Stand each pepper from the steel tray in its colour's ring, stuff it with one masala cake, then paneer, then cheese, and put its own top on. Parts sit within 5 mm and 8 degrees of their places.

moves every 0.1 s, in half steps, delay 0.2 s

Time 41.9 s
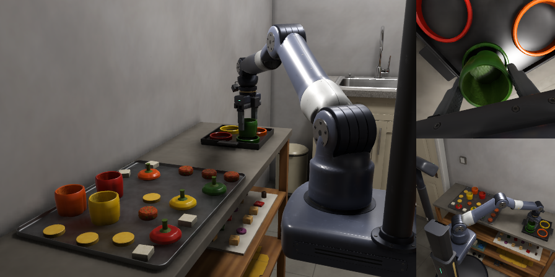C517 R537602621500600499567500574069e557516543

R502510499
R501502497
hold
hold
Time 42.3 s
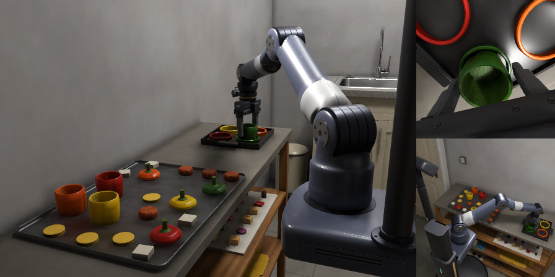C517 R537607621501600500567500574087e557517544

hold
R501494497
R501480497e501482502
R502464499e501466502
R500452500e500456500
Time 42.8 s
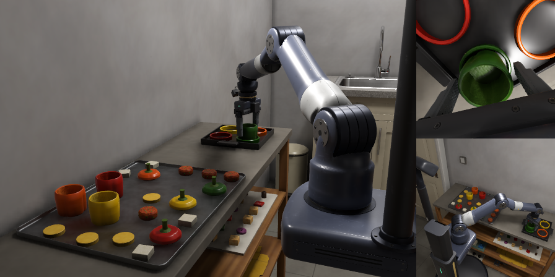C517 R537606621501600500567500574088e557517544

R501450497e502454499
R501450497e502456499
R501462497e501462502
R502480499e499476503
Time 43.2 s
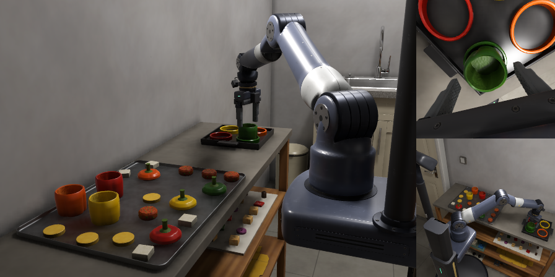C517 R537596621501600500567500574088e557508544

hold
hold
hold
hold
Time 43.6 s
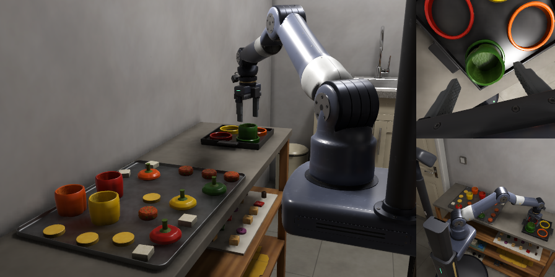C517 R537592621501600500567500574088e557503544

R491498479500494500469
R482500459500486500500
R473502438501478502500
R468504423501470502500
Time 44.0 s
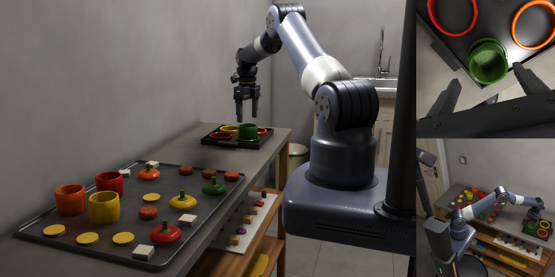C517 R536592619501600500564500576081e556502543

R464504418500464500500
R467504421500464500500
R467506426500464500500
R469506429498464501500
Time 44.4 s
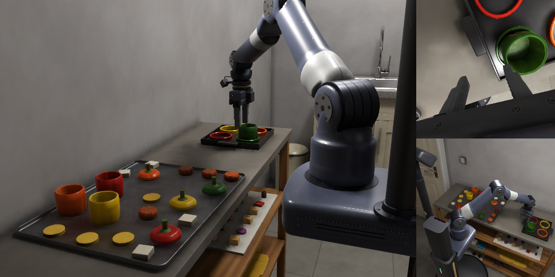C517 R529594603500600501545499589057e553491535

R472506432498464501500
R473504434500464500500
R473506434500464500500
R471506435500464500500
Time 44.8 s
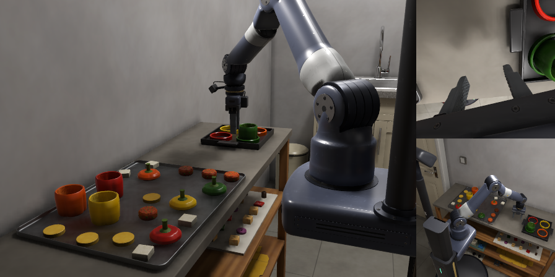C517 R522595588500600500519500598057e550484527

R471506435500464500500
R473508434500462500500
R473508434498462501500
R473508434498464501500
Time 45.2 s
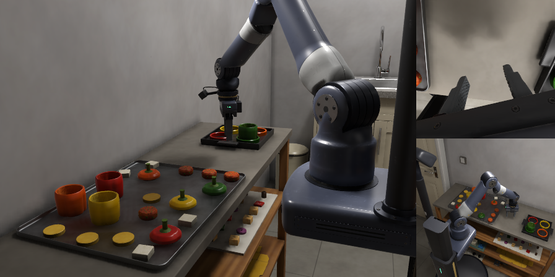C517 R515597574500600501491499600057e547480520

R472510432500464500500
R471512431500464500500
R467514426500464500500
R466516424500464500500
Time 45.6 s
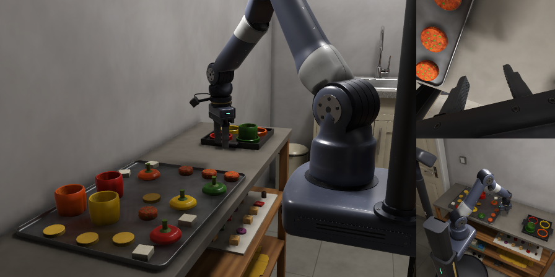C517 R509599559500600501463499593057e543477514

R466522420498464501500
R467528421498468501500
R476532442500480500500
R487530470
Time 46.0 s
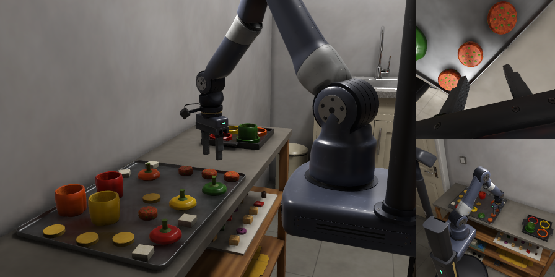C517 R501604542500600500440500580057e538476507

R498518489
R501506497
hold
hold
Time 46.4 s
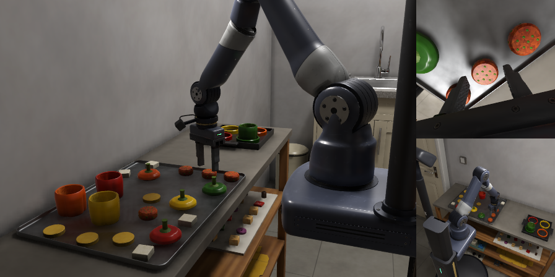C517 R498609536500600501435500576057e532478506

hold
hold
R501498502
hold
R503500501
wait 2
